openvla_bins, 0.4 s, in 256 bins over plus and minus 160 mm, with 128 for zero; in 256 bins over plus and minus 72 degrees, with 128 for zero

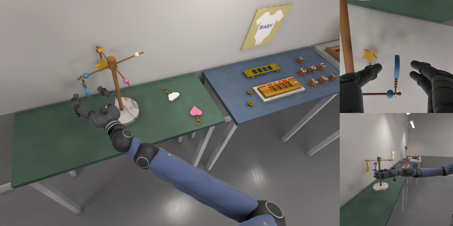R -321 -71 814, -62 -64 46, -78 46 -42, 73, tips 0 -49 177, 15 46 179, -15 47 178. Base. Camera 862, 6 -59 -80

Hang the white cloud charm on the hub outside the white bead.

130 130 127 128 128 128 131 128 128 128 128 128 128 128 128 128 128 128 128
